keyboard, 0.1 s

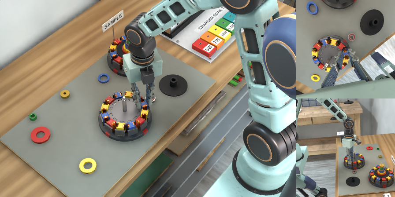R -12 1025 838, 1 100 0, 94 -1 35, 22. Base. Camera 1106, 0 77 64, 100 0 0

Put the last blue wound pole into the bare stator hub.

> z8
